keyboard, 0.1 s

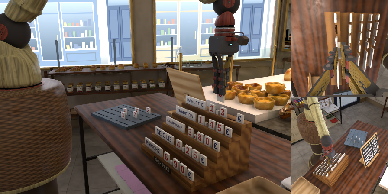R 256 198 845, 0 100 1, -87 0 -49, 5. Base. Camera 473, -1 25 97, 100 2 0

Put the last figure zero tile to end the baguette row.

> d7 f8 s8 x5
